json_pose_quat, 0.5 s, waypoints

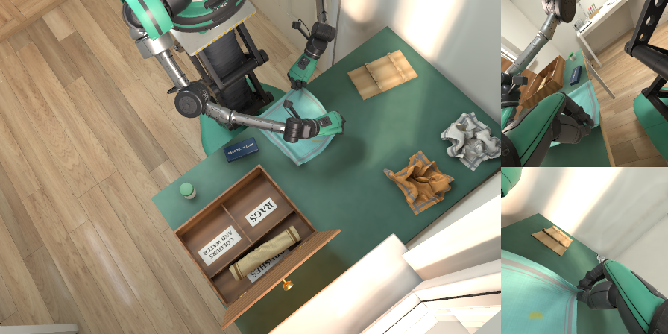R 535 120 865, 10 33 -94, 23 91 34, 0, tips 15 40 125, 24 50 125, 8 50 126, -10 43 56, -22 42 51. L 313 120 864, 3 -9 -100, -17 98 -9, 0, tips 13 -42 124, 25 -48 125, 3 -50 126, -10 -43 56, -22 -42 51. Base. Camera 953 -352 2203, -34 11 -93, 58 80 -12
{"right": {"position": [0.535, 0.120, 0.865], "rotation": [0.030, 0.123, 0.977, 0.171], "gripper": 0.000, "thumb": [0.015, 0.040, 0.125], "index": [0.024, 0.050, 0.125], "middle": [0.008, 0.050, 0.126], "ring": [-0.010, 0.043, 0.056], "little": [-0.022, 0.042, 0.051]}, "left": {"position": [0.313, 0.120, 0.864], "rotation": [0.009, -0.088, 0.995, -0.046], "gripper": 0.000, "thumb": [0.013, -0.042, 0.124], "index": [0.025, -0.048, 0.125], "middle": [0.003, -0.050, 0.126], "ring": [-0.010, -0.043, 0.056], "little": [-0.022, -0.042, 0.051]}, "base": [0.000, 0.000, 0.000]}

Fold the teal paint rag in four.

{"right": {"position": [0.534, 0.140, 0.854], "rotation": [0.031, 0.123, 0.977, 0.172], "thumb": [0.017, 0.062, 0.117], "index": [0.021, 0.042, 0.122], "middle": [0.005, 0.038, 0.120], "ring": [-0.010, 0.043, 0.055]}, "left": {"position": [0.313, 0.139, 0.854], "rotation": [0.008, -0.089, 0.995, -0.039], "thumb": [0.017, -0.061, 0.117], "index": [0.021, -0.040, 0.122], "middle": [0.005, -0.040, 0.121], "ring": [-0.011, -0.042, 0.056], "little": [-0.021, -0.041, 0.051]}}
